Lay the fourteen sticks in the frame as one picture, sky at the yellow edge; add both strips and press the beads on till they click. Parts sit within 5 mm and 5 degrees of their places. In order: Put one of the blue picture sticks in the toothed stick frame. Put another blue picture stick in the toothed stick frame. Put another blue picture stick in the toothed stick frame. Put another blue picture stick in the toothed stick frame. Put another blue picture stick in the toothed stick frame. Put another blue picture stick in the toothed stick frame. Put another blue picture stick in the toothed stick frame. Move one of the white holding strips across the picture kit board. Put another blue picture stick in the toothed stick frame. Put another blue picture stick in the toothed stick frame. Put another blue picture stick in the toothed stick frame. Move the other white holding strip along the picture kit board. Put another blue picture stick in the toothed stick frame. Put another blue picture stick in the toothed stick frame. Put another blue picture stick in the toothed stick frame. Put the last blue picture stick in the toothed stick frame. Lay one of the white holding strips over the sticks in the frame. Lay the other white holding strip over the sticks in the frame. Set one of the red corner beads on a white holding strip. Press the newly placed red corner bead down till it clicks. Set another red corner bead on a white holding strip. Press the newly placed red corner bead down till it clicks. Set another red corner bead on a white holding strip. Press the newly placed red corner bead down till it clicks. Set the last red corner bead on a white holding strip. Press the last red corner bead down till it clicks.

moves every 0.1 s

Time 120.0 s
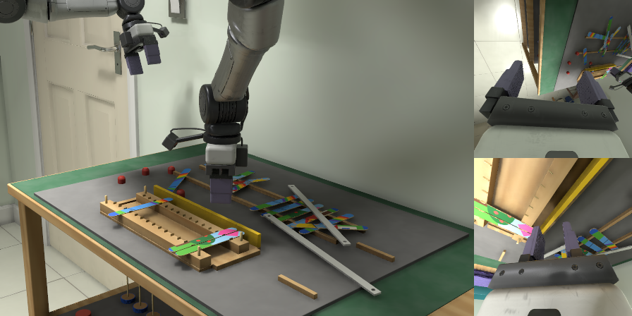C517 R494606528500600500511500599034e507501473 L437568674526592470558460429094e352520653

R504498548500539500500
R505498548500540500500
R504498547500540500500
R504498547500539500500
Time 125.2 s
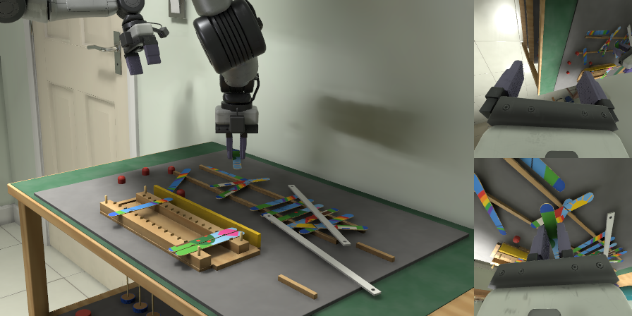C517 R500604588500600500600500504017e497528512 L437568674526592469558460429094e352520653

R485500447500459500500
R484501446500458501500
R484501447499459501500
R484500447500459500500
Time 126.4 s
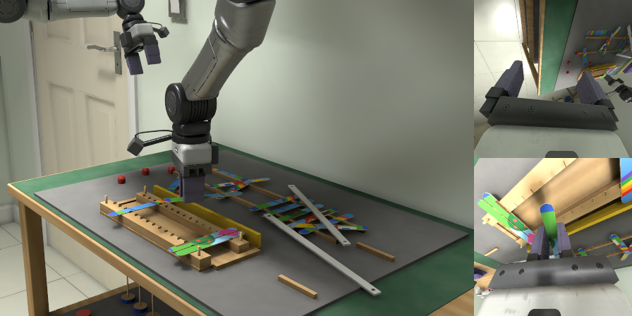C517 R479604517500600500462500592017e506499470 L437568674526592469558460429094e352520653

R487506458500467500500
R491511470500476500500
R495514481500485500500
R497515492500493500500
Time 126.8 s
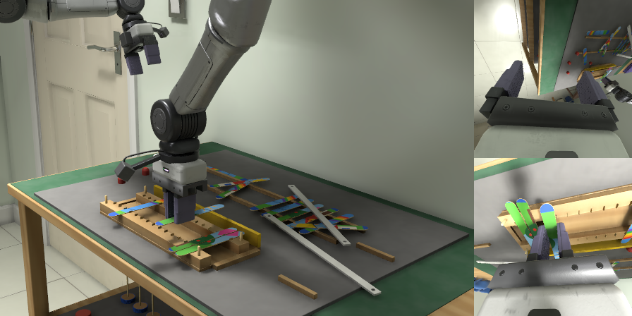C517 R475609506500600500434500576017e505496467 L437568674526592470558460429094e352520653

R499513498
R500510500
R501508501
hold
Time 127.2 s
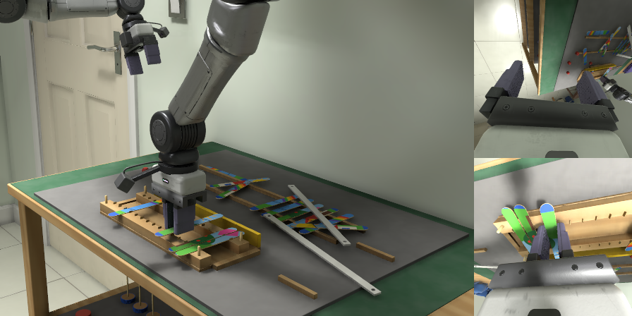C517 R475613505500600500434500575017e504499469 L437568674526592470558460429094e352520653

R500501500
hold
hold
R500501500499500501500
R500502500498500502500
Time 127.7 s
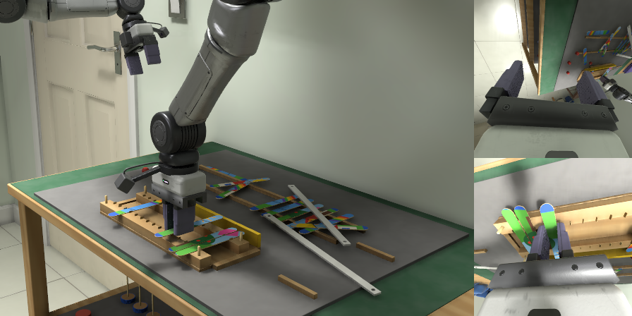C517 R475614505499600499434500576017e504500470 L437568674526592469558460429094e352520653

R501504501498500502500
R500504501
R499503500
R499502499
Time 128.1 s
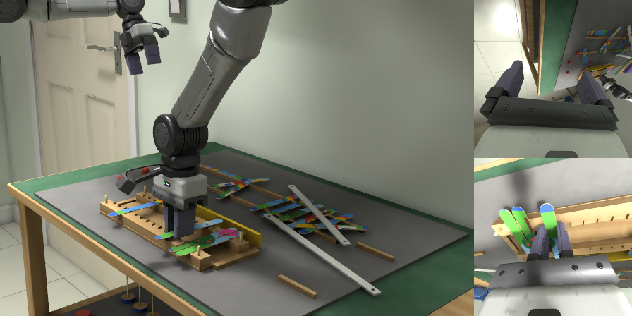C517 R475615506498600498435500576017e505501471 L437568674526592470558460429094e352520653

hold
hold
hold
R500500500500500500506
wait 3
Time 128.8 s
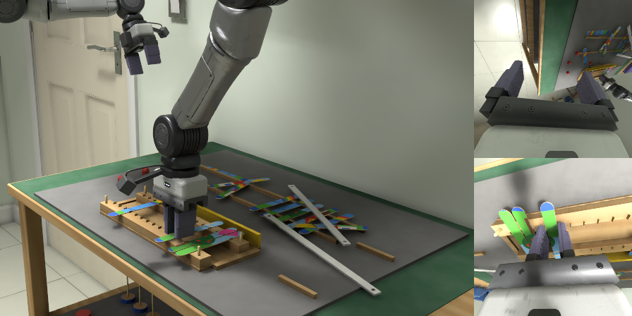C517 R475615505498600498435500576023e505501472 L437568674526592470558460429094e352520653

hold
hold
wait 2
R500493500501500499500
R501485502
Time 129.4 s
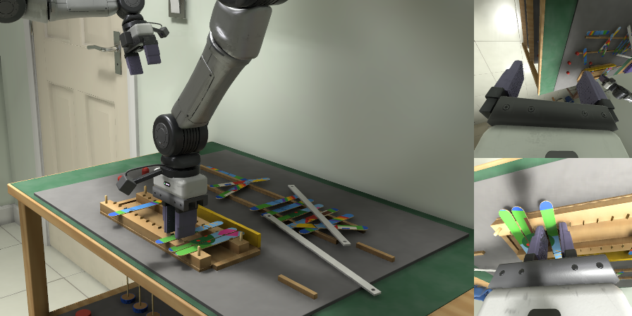C517 R475615506498600498434500576023e505500471 L437568674526592470558460429094e352520653

R505481512501502499500
R511481526501503499511
R515486540501504499500
R518492548501505499500
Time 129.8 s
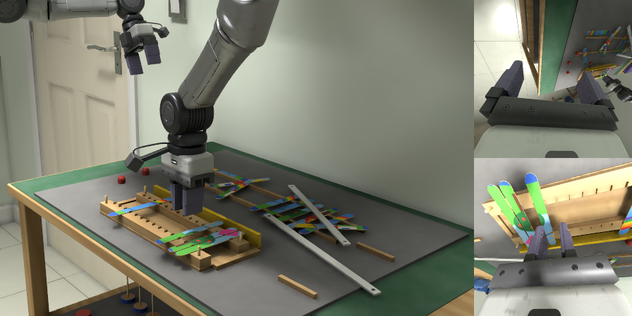C517 R479607515500600500438500578027e508498472 L437568674526592469558460429094e352520653

R519495553500506500500
R519496553500506500500
R520497553500506500500
R519497552500506500500e515511536
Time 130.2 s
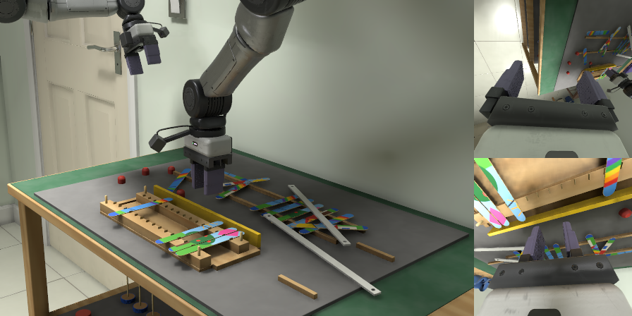C517 R486605535500600500444500583034e514503484 L437568674526592470558460429094e352520653

R520497553500506500500
R520497553500506500500
R519496552500506500500
R519496552500506500500
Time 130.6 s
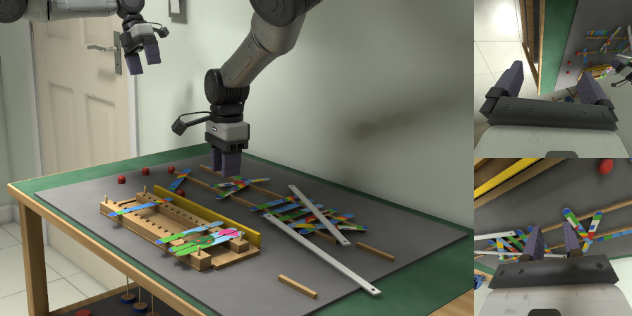C517 R496603561500600500453500588034e520507501 L437568674526592470558460429094e352520653

R520497553500506500500
R519498552500506500500
R517500547500506500500
R514503539501505500500
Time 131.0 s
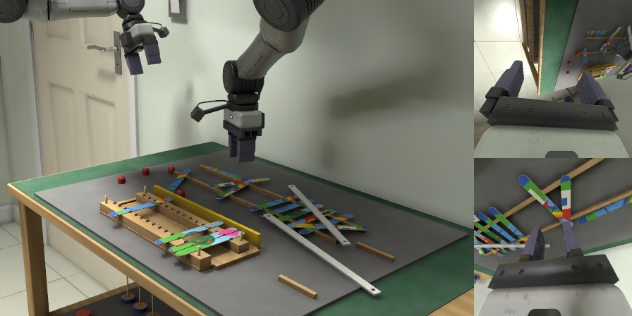C517 R504603583500600499461500592034e522510518 L437568674526592470558460429094e352520653

R510508525
R505512512500501499500
R501512503
R500509500
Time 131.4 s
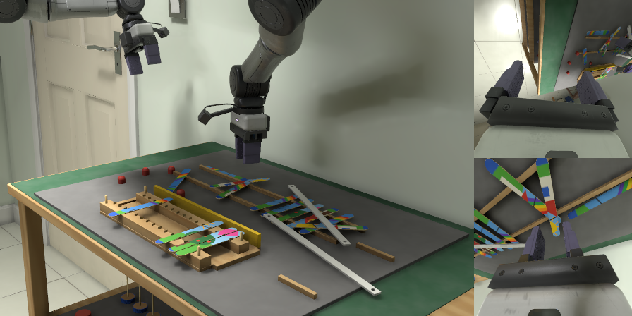C517 R507607590500600500463500593034e520513525 L437568674526592470558460429094e352520653

hold
hold
hold
R494504498501500498491
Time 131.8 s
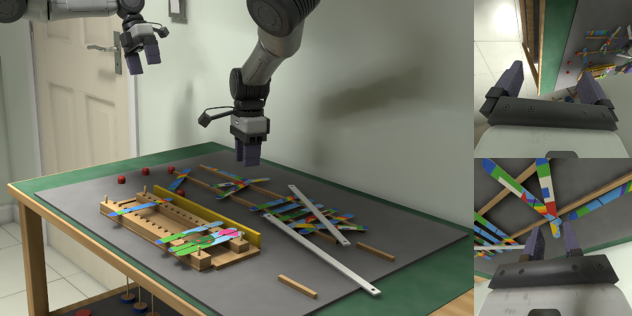C517 R507608590500600500463500593034e520513525 L437568674526592470558460429094e352520653

R487508495501500496500
R480511492501500494500
R477513492502500492500
R478515491502500492500
